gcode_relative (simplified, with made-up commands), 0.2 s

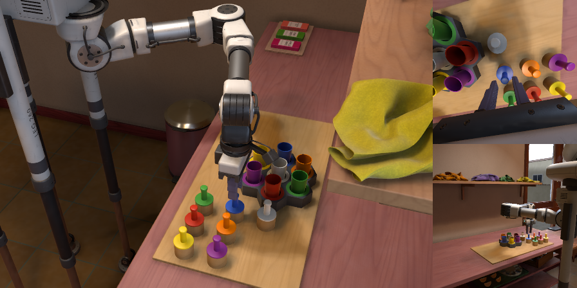R 679 -158 107, 1 0 -100, 1 -100 0, 31. Base. Camera 895 -938 888, -25 74 -62, 95 32 0

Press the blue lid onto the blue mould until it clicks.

G91 G1 X0.0 Y0.3 Z-19.5 A0.0 B0.0 C0.0 S28.1
